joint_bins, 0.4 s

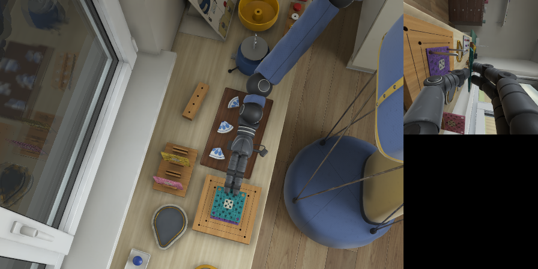R joints 19 27 -64 98 -22 9 23, 526 242 122, 11 98 -15, 1 15 99, 0, tips 0 -12 176, 15 10 177, -15 10 178. Torso joints 914. Camera 506 577 1625, 9 -32 -94, -99 -15 -5

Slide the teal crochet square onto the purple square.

127 127 127 123 130 134 121 0 128 128 128 128 128 128 128 128 128 128
